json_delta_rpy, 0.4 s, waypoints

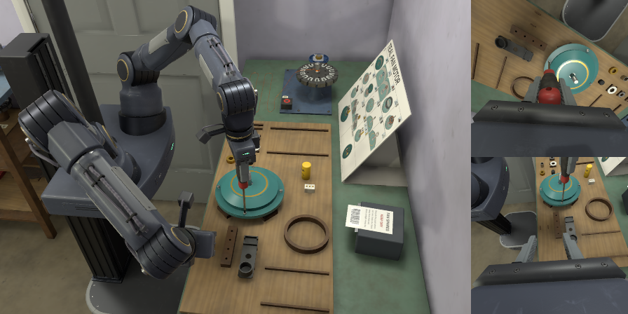R 389 -419 212, 1 71 -71, 100 -2 0, 50. L 454 -197 201, 0 0 -100, -39 92 0, 33. Base. Camera 605 -986 958, -15 74 -66, 99 15 -6

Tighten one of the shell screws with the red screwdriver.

{"right": {"position": {"x": 0.1, "y": 0.1, "z": 0.2}, "rotation": {"roll": 0.0, "pitch": 0.1, "yaw": 0.0}}, "left": {"position": {"x": 2.0, "y": 0.3, "z": 6.0}, "rotation": {"roll": 0.1, "pitch": 0.1, "yaw": -24.1}, "grip": 0.00}, "base": {"forward": 0.0, "left": 0.1, "turn_left": 0.0}}
